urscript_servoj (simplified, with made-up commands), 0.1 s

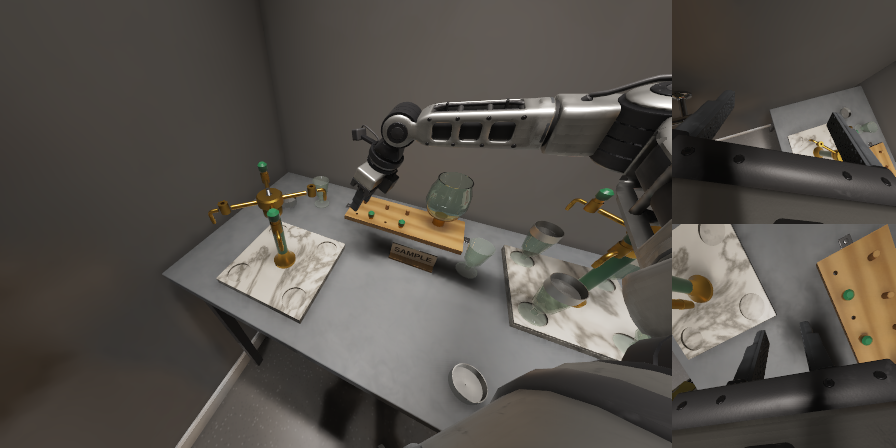R joints 102 55 -108 99 91 -62 14, 515 -241 174, 28 17 -94, 50 -87 -1, 38. L joints 150 42 -107 97 94 -92 65, 472 234 546, 67 21 -71, 29 -96 0, 110. Torso joints 482. Base. Head -20 43. Camera 118 -29 510, 69 -25 -68, -35 -94 0
right: servoj([1.7716, 0.9588, -1.8871, 1.7299, 1.5881, -1.0760, 0.2457])
right: rq_move(167)
left: servoj([2.6221, 0.7257, -1.8726, 1.6871, 1.6471, -1.6112, 1.1339])
left: rq_move(0)
set_torso([0.482])
set_base([0.000, 0.000, 0.0000])
set_head([-0.3530, 0.7489])

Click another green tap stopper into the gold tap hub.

right: servoj([1.6917, 0.9467, -1.9061, 1.5602, 1.6171, -0.9953, 0.0877])
set_base([0.000, 0.000, -0.0003])
